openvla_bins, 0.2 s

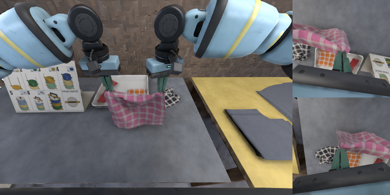R 59 -36 389, -1 70 72, -92 27 -27, 1. L -146 -38 389, 0 70 71, -100 1 0, 2. Base. Head 0 46. Camera 1306, 0 -70 -72

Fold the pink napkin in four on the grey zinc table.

130 116 119 128 133 133 0 129 116 119 128 128 128 0 128 128 128 128 128
